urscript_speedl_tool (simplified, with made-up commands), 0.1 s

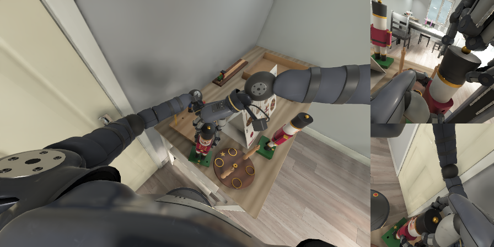R 87 405 242, 0 100 0, -100 0 2, 45, tips 15 17 124, 24 77 125, 6 77 125, -10 43 56, -22 42 51. L 89 520 244, -28 55 -79, -94 0 33, 59, tips 15 -9 124, 24 -82 125, 7 -83 126, -10 -43 56, -22 -42 51. Base. Head 17 56. Camera 697, 0 83 56, 100 0 0

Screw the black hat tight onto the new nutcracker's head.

right: speedl(in_tool([-0.002, -0.002, -0.009, 0.00, 0.00, 0.05]), a=5)
right: rq_move(176)
right: set_thumb([0.000, 0.000, 0.000])
right: set_index([0.000, 0.000, 0.000])
right: set_middle([0.000, 0.000, 0.000])
right: set_ring([0.000, 0.000, 0.000])
right: set_little([0.000, 0.000, 0.000])
left: speedl(in_tool([0.000, 0.000, 0.000, 0.00, 0.00, 0.00]), a=5)
left: rq_move(138)
left: set_thumb([0.000, 0.000, 0.000])
left: set_index([0.000, 0.000, 0.000])
left: set_middle([0.000, 0.000, 0.000])
left: set_ring([0.000, 0.000, 0.000])
left: set_little([0.000, 0.000, 0.000])
set_base([0.000, 0.000, 0.00])
set_head([0.00, 0.00])
